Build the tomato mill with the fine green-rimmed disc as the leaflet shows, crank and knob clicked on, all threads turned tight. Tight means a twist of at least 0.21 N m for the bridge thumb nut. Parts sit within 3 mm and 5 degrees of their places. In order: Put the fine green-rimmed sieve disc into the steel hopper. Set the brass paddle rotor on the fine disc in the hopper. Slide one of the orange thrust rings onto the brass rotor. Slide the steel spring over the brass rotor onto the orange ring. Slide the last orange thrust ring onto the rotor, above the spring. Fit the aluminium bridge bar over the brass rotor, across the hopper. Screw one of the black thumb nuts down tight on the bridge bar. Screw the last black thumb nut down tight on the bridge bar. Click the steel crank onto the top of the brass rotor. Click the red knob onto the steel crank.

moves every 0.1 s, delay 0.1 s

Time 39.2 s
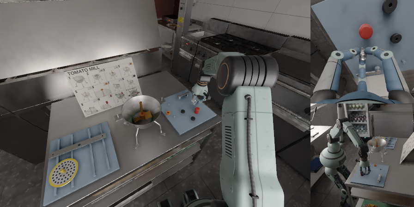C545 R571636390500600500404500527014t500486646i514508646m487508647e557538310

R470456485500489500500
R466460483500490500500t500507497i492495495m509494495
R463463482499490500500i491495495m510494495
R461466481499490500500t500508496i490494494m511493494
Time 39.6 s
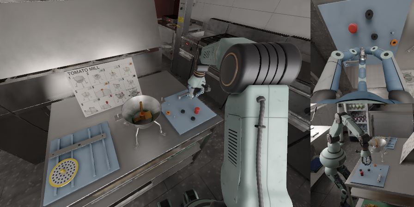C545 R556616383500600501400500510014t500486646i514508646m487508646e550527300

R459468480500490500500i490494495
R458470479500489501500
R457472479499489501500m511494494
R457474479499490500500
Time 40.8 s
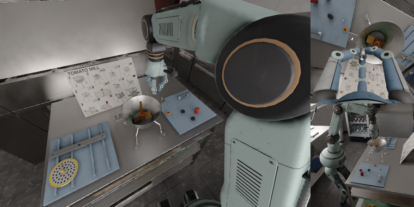C545 R498585356501600500406501465014t500486646i514508646m487508646e535516278

R467498484499493501500
R479504490499495500500t500507497i492495496m509494495
R490504495500497500500t500506498i493496497m508495496
R497502498m507496496
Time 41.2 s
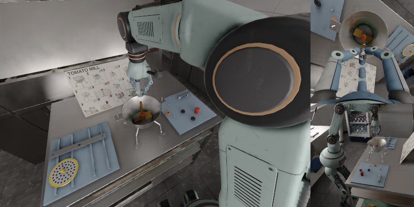C545 R485584350501600500410501456014t500486646i514508646m487507646e532516277

hold
Rt500506497
R500502501
R500510501
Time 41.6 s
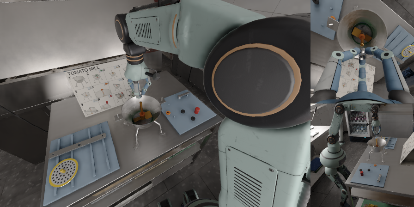C545 R485585350500600500410500456014t500486647i514508646m487508646e532516277

R500519501
R500520500
R500517500
R501515500
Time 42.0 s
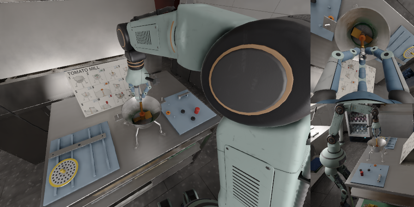C545 R485592350500600500410500456014t500486647i514508646m487508646e532517278

R501516500
R500523500
R500531500
R500535500
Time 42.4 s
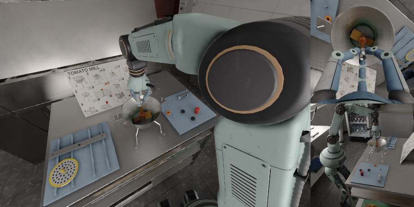C545 R485601350500600500410500456014t500486647i514508646m487508646e531518280

R500533500
R500527500
R500518500t500507497i492495496m508495496
R500509500
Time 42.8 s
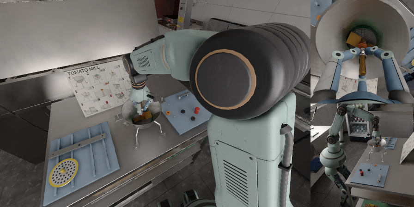C545 R485614350500600500410500456014t500486646i514508646m487508646e529520283

Rt500506497i493495496
hold
hold
hold
hold
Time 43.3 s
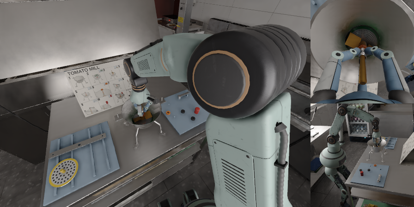C545 R485615350500600500410500456015t500485646i515508646m486508647e529520283

hold
Rt500504498i495497498m505497498
Rt500502499i498499499m502499499
Rt500499500i501501500m499501500
Rt500497500i503502500m497502500
Rt500495500i504502500m496502500
Rt500486500i511506500m489506500
Rt500488500i508505500m491505500
Rt500493500
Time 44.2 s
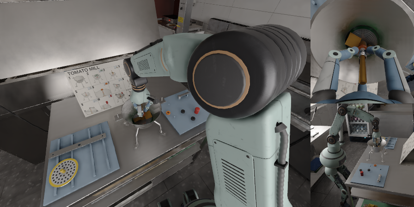C545 R485615350500600500410500456033t500475647i521512646m479512647e529520283

Rt500498500
hold
R500499500
R500494500
R500487500
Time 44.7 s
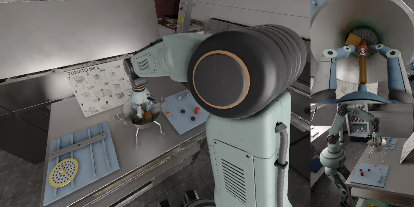C545 R485615350500600500410500456041t500471647i525514646m475514647e529519283

R500477499
R500468500
R500458500
R503452502
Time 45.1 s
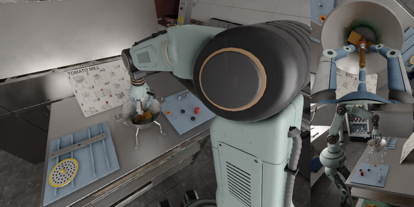C545 R485603350500600501410500456041t500471647i525514646m475514647e531517279

R518460513
R534476524499501500500
R542491530499502500500
R544502531500502500500
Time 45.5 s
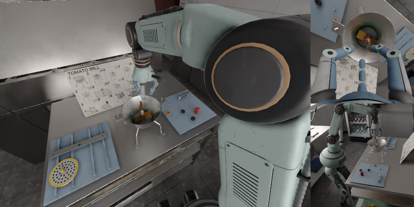C545 R495588357500600500410500457041t500471647i525514646m475514647e535517281

R544510531
R542517530500502500500
R540525528
R536531525501502499500
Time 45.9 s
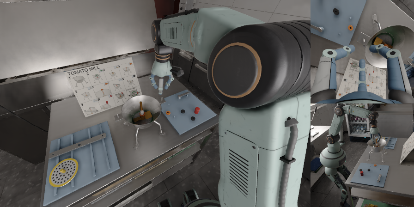C545 R515594370499600499409499459041t500471647i525514646m475514647e539521289

R530539521
R524546517501501499500
R515551510500502500500
R507553504
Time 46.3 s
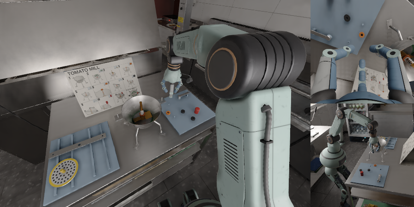C545 R527612379500600500408500461041t500471647i525514646m475514647e541526297

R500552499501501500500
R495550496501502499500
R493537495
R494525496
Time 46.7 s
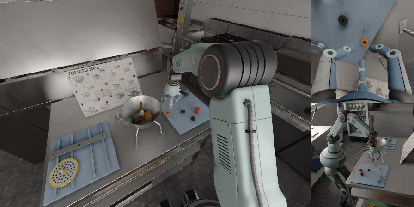C545 R527635378500600500407500464041t500471647i525514646m475514647e539531303

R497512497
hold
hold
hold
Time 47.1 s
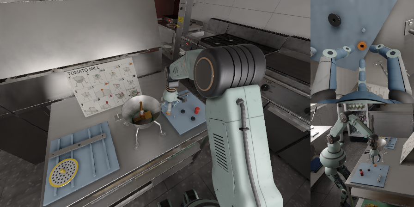C545 R525639377500600500407500464041t500471647i525514646m475514647e538532304

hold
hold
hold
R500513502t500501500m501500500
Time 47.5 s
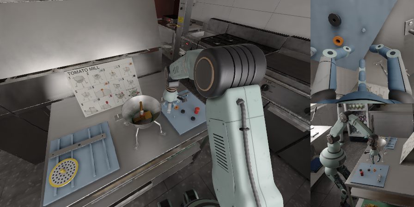C545 R525639377500600500407500464041t500471647i525514646m475514647e538532304

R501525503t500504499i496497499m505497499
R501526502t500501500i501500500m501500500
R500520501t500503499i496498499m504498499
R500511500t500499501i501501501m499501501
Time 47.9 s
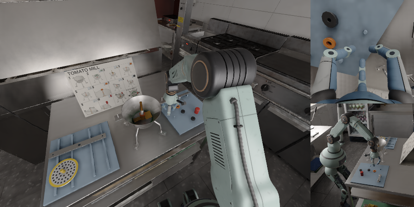C545 R526648378500600500407500464037t500473646i523513646m477513646e538536308

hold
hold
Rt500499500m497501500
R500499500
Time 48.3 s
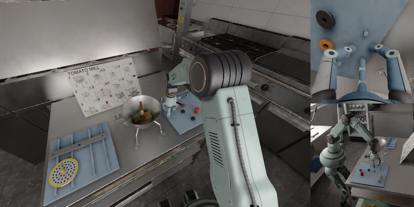C545 R526650378500600500407500464038t500473647i524514647m478513646e538537308

R500489500
R500478500m499500500
R500475500
R500479500m501500500
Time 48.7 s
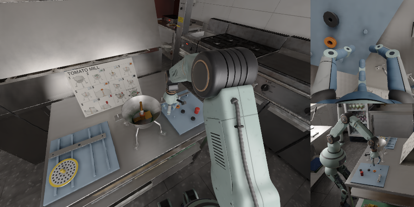C545 R526642378500600500407500464039t500472647i524514647m475514646e538534305

R500488500
hold
hold
R510500508t500499500i501501500m499501500
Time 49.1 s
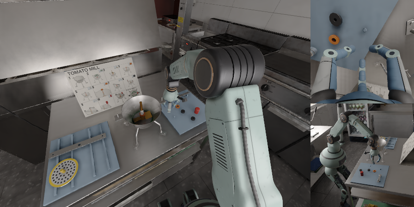C545 R526639378500600500407500464039t500472647i524514647m476514646e538532304

R521500517
R530500525t500499500
R534500528m499500500
R529500523
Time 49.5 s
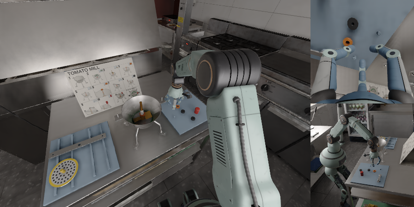C545 R538639388500600500407500464041t500471647i525515647m475515646e543538310

R520500516
R511500509
hold
hold
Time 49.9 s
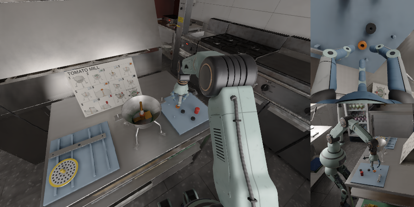C545 R544639392500600500407500464041t500471647i525515647m475515646e546541313

hold
R500512499t500503499i497498499m503498499
R500524499t500506498i492495497m507496498
R500525500t500502499i498498499m502499499
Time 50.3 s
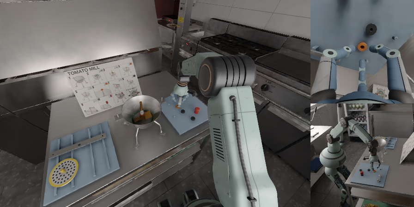C545 R544644392501600500407501464035t500474646i522513646m477513646e546542314

R500520500t500498501i502501501m499501501
R500511499
R500504499m498501501
hold
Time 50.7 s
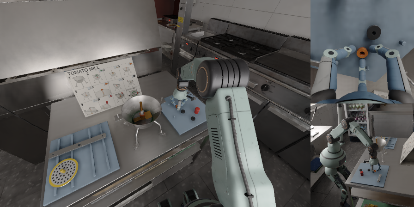C545 R544650392501600500407501464038t500472647i523514647m477513646e545544316

hold
Rt500505500i496497500m504498500
hold
Rt500505500i495497500
Rt500505500i495497500m504498500
